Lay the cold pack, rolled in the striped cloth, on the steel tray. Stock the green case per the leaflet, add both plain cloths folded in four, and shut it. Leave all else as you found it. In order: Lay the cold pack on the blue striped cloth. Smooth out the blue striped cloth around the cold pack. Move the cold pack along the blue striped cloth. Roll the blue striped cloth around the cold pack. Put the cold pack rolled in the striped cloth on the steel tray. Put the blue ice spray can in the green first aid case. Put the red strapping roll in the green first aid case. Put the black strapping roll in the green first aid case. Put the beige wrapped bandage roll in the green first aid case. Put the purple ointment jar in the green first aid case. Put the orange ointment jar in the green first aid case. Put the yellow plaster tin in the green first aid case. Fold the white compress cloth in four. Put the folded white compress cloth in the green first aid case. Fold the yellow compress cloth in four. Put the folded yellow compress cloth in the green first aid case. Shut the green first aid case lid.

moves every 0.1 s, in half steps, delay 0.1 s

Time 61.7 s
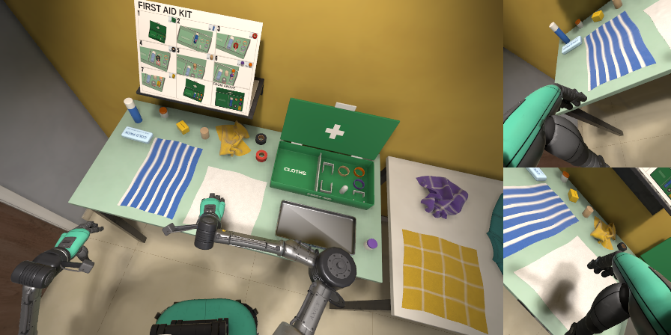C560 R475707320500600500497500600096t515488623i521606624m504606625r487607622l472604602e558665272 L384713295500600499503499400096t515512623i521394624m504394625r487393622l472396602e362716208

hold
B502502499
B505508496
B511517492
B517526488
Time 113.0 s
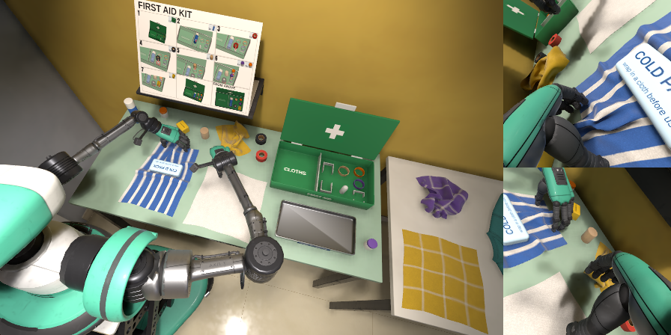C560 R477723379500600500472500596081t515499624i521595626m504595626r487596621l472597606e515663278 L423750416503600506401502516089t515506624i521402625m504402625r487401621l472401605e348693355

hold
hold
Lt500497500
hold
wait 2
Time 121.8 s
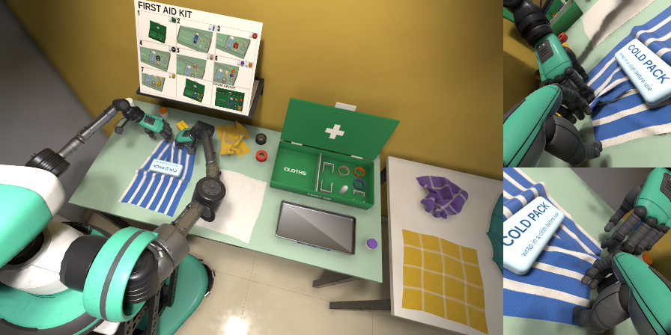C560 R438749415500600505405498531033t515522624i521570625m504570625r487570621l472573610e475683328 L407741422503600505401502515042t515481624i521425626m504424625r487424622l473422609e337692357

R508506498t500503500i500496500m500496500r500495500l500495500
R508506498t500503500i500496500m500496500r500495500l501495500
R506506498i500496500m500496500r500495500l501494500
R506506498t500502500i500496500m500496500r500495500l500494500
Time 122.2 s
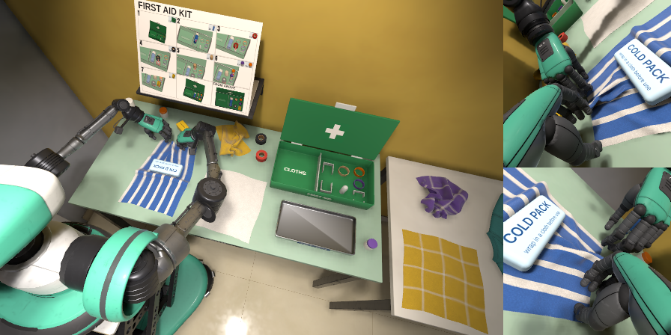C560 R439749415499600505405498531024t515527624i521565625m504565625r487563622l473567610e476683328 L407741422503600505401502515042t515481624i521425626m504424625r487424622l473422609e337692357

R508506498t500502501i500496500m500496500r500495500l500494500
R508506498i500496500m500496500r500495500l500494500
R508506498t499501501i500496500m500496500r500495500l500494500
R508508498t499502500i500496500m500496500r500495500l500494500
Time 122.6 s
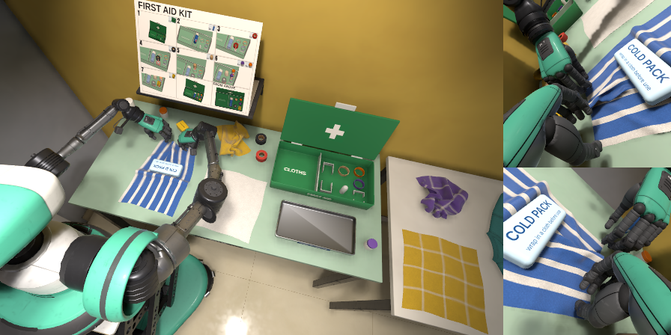C560 R440749414499600506405498532014t516531624i521560625m504560625r487557622l472559610e477683328 L407741422503600505401502515042t515481624i521425626m504424625r487424622l473422609e337692357

R508508498t499502500i500496500m500496500r500495500l500494500
R508508498t499502501i500495500m500496500r500495500l500494500
R508508498i500495500m500495500r500495500l500494499
Rt499502501i500494500m500495500r500495500l500495499
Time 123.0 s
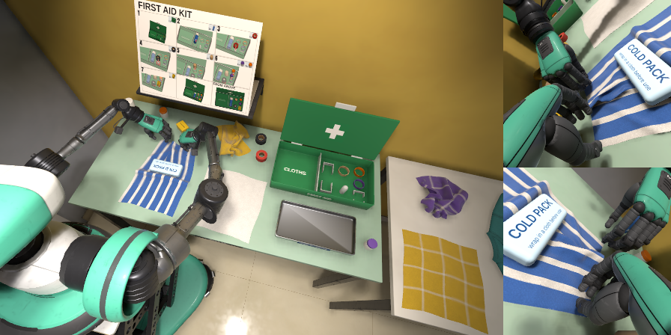C560 R441749414499600506405497531004t516536624i521556626m504555625r487551622l472552610e477683327 L407740422503600505401502515042t515481624i521425626m504424625r487424622l473422609e337692357

R504508499t499503501i500494500m500495500r500496500
Rt499504500i500494499m500495500
Rt499505500i500494498m500495500
Rt499505500m500496500
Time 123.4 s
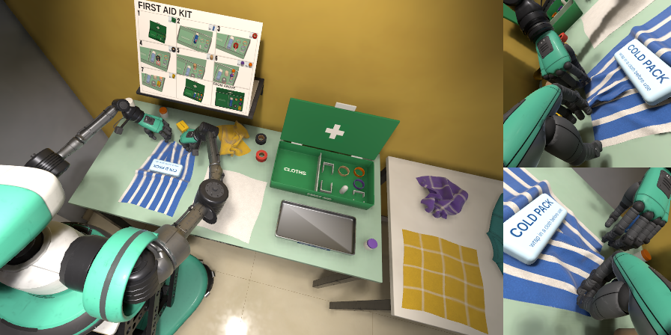C560 R442749414499600506405497532000t515540624i521550625m504549625r487547622l472549609e477683327 L407740422503600505401502515042t515481624i521425626m504424625r487424622l473422609e337692357

Rt500505500
Rt500506500
Rt500506499
Rt500507497i499497499m500498499
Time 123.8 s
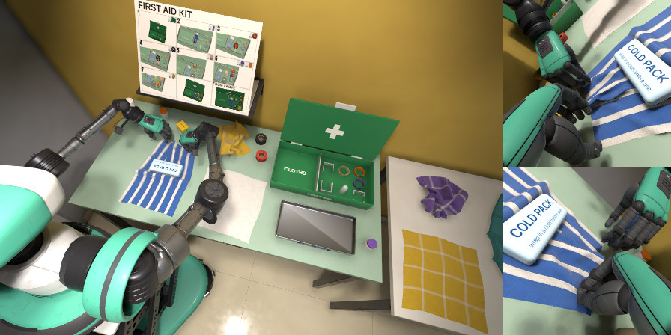C560 R442749414499600506405497532000t515541626i522551625m504548626r487547622l472549609e477683327 L407740422503600505401502515042t515481624i521425626m504424625r487424622l473422609e337692357

Rt501511495i499494498m500496498
Rt501512495
hold
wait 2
R502502499t502509497i499496498m501498499r500501500l500502501 L500500500
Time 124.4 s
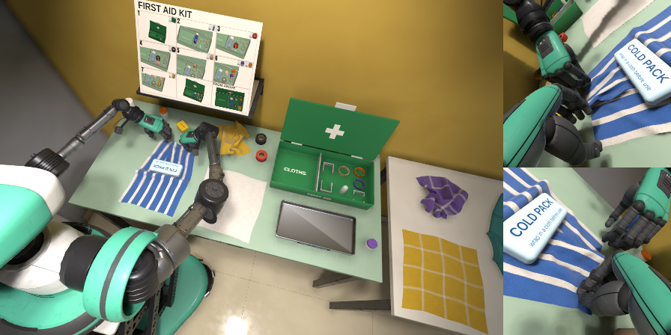C560 R442749414499600506405497531000t514543624i522550626m504547626r487547622l472549609e477683327 L407740422503600505401502515042t515481624i521425626m504424625r487424622l473422609e337692357

R501496497t501497500i500508502m500509501r499511501l498510502 L497498499498498501500
R499484496t501482501i500519501m499520501r499522502l498521502 L495496497498496501500
R496472495t501478501i501523500m499528500r500530501l501527500 L492494494496494501500
R496466495500502500500t500476500i499519499m500518499r501520499 L489494493496492501500
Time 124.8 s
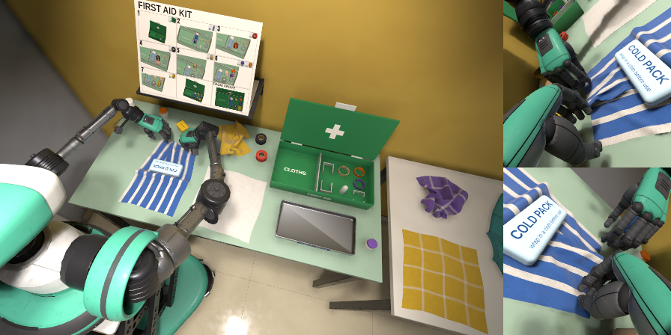C560 R441747414499600505405497531021t515530625i522566627m503565626r486567624l470568611e479682326 L406740421502600503401502513042t515481624i521425626m504424625r487424622l473422609e336693357

R498466492498506501500i499512499m501512499 L489494493496494501500
R494468489494510502500i499505499r501503499l501505499 L491496492496494499500
R491474486492510502500 L491496492496494499500
R492482488494508502500 L492496494498494501500
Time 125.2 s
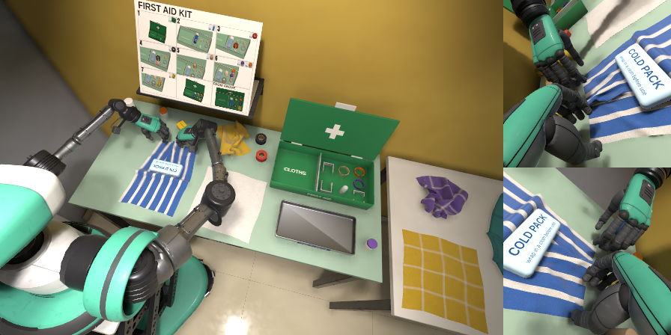C560 R440740411498600502407498537046t515516624i521578625m504577626r488578622l472580610e484680324 L404739420502600500400502508042t515481624i521425626m504424625r487424622l473422609e333694356

R495488491496506501500
hold
R499498498 L500500500498500501500
hold
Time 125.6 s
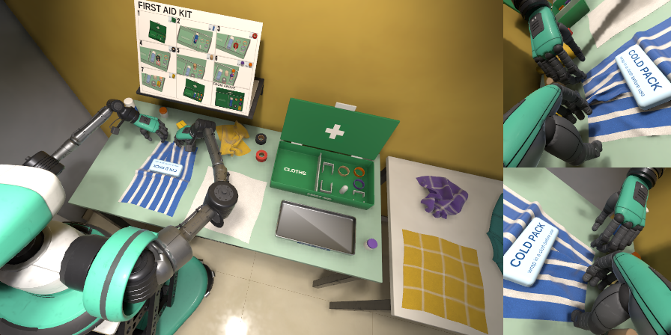C560 R440739410498600501408498540047t515516624i521578625m504577626r488578622l472581609e485680323 L403739419502600500400502506042t515481624i521425626m504424625r487424622l473422609e332694356

hold
L499498498 B499500500
B492500500
R499498498 B478500499
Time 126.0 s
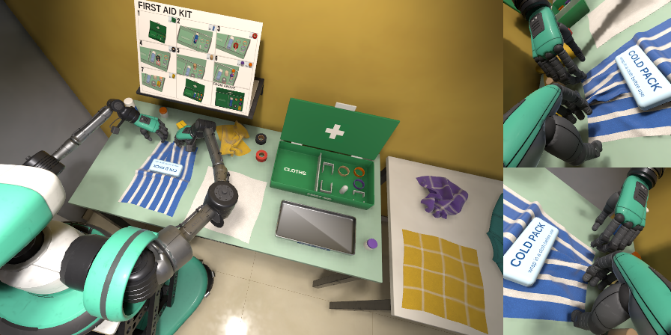C560 R440739410498600500408498540047t515516624i521578625m504577626r488578622l472581609e485680322 L403739419502600499400502506042t515481624i521425626m504424625r487424622l473422609e332694355

B463500498
B451500498
B444500498
B443500497
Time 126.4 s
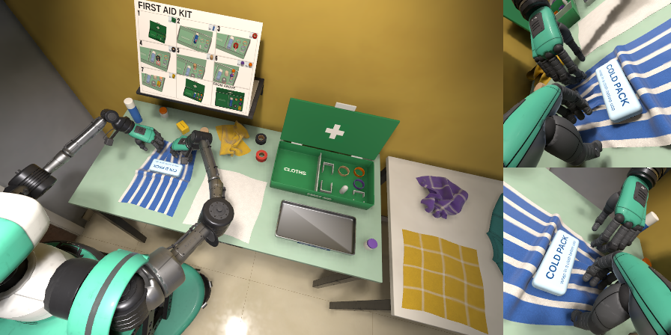C560 R436738390498600501408498540047t515516624i521578625m504577626r488578622l472581609e481680303 L400738399502600500400502507042t515481624i521425626m504424625r487424622l473422609e328694336

B447500497
B455500498
B468500499
B483500499
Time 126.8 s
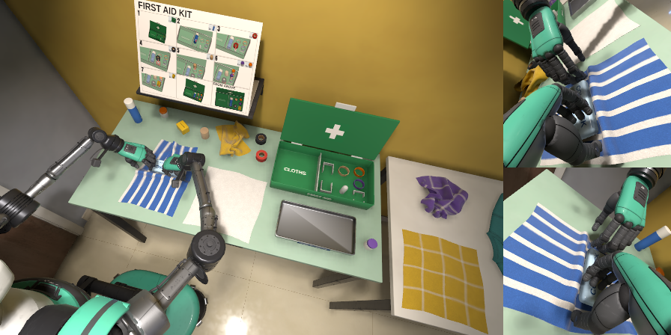C560 R432738370498600501409498541047t515516624i521578625m504577626r488578622l472581609e477680284 L396738380502600500400502508042t515481624i521425626m504424625r487424622l473422609e324694318

hold
hold
hold
hold
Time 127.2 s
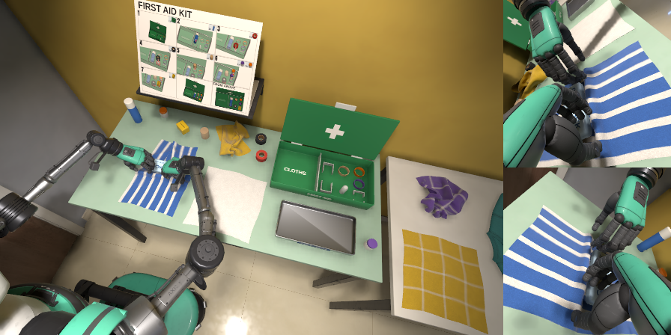C560 R432739370498600501409498541047t515516624i521578625m504577626r488578622l472581609e476680282 L396739380501600499400502508042t515481624i521425626m504424625r487424622l473422609e324694317

hold
hold
hold
hold
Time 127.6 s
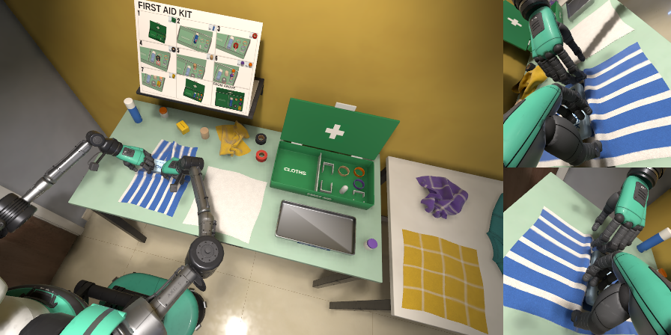C560 R432738370498600501409498541047t515516624i521578625m504577626r488578622l472581609e476680282 L396738379502600500400502508042t515481624i521425626m504424625r487424622l473422609e324694317

hold
hold
R498498492500502500500 L496498493500498500500
R492500484500504500500 L491500486500494500500
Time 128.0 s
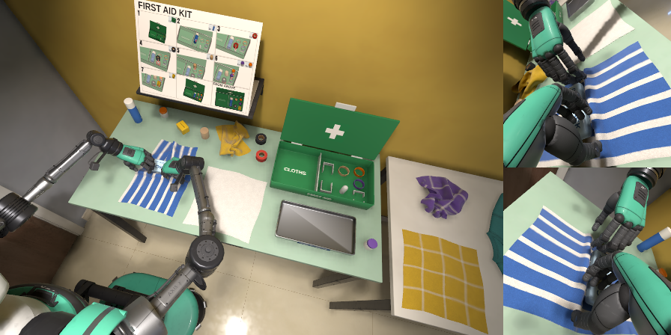C560 R432738369498600501409498541047t515516624i521578625m504577626r488578622l472581609e477680282 L396738379502600499400502507042t515481624i521425626m504424625r487424622l473422609e323695317

R489502472500510500500 L483502474500490500500
R486502463500514500500 L476502466502486499500
R484502457500514500500 L475502462501484497500
R482504459500514500500 L477504461499484498500
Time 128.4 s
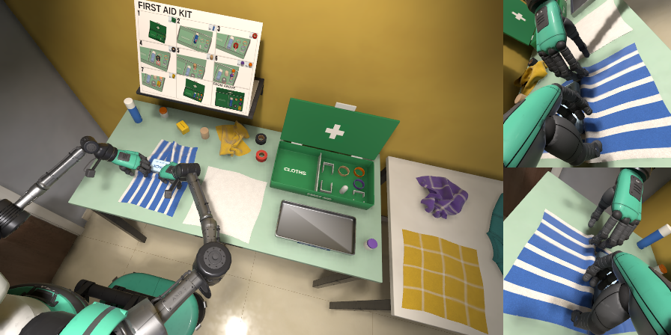C560 R429739362498600501413498549047t515516624i521578625m504577626r488578622l472581609e483680276 L391739372502600501400502498042t515481624i521425626m504424625r487424622l473422609e313700312

R484506463501514502500 L480506464499484498500
R487508466501514502500 L481510468500484500500
R489512468500512500500 L482514472500486500500
R490518470498510501500 L485518473498488501500
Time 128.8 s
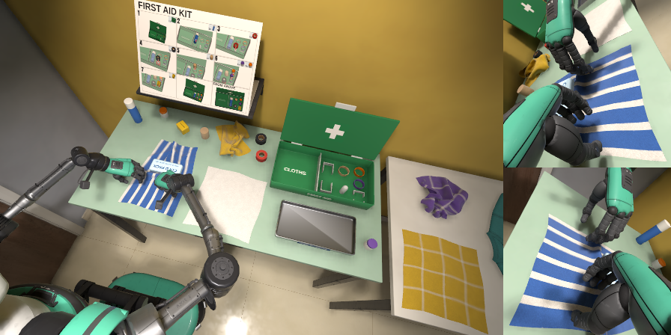C560 R426741355498600502418497557047t515516624i521578625m504577626r488578622l472581609e488680270 L387741365503600501401503486042t515481624i521425626m504424625r487424622l473422609e305704305

R491526473498508501500 L487526475498492501500
R493532477500508500500e507504489 L488534477500494500500
R495528485 L492530484500496500500
R498518492500502500500 L495518491500496500500
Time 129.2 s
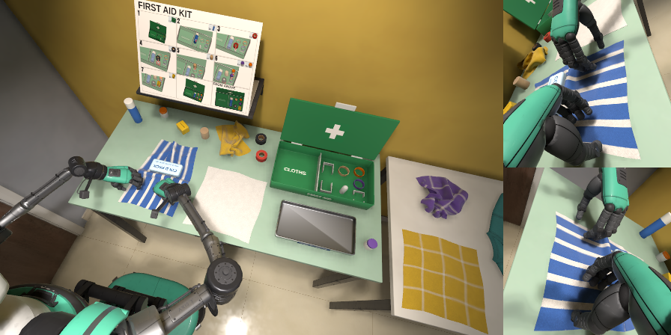C560 R425747350498600502422498562047t515516624i521578625m504577626r488578622l472581609e490682267 L385747361502600501402503481042t515481624i521425626m504424625r487424622l473422609e300707301

R499508496 L499508496
R499502498
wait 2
R500502500 L500500500
R500504500 L500502500
